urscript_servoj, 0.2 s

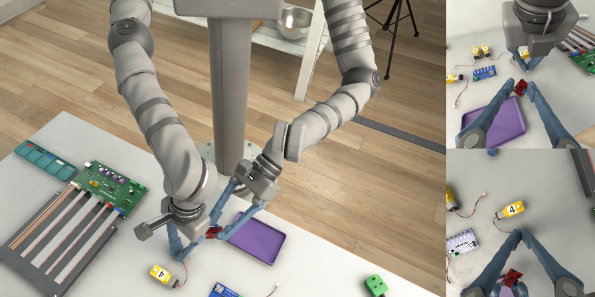R joints 77 -5 -95 31 -133 87 51, 721 -45 17, 20 -15 -97, -59 -81 0, 4. L joints 36 26 -46 92 -150 53 -26, 667 38 50, 60 -55 -58, -75 -64 -16, 30. Camera 957 89 724, -61 -8 -79, -11 99 -1
servoj([1.3495, -0.0930, -1.6634, 0.5353, -2.3274, 1.5245, 0.8955]) # right
rq_move(247) # right
servoj([0.6342, 0.4588, -0.8033, 1.6085, -2.6219, 0.9322, -0.4579]) # left
rq_move(192) # left

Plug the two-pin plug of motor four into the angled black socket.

servoj([1.3451, -0.1068, -1.6617, 0.5100, -2.3255, 1.5171, 0.8871]) # right
rq_move(241) # right
servoj([0.6342, 0.4590, -0.8031, 1.6082, -2.6210, 0.9318, -0.4584]) # left
rq_move(212) # left
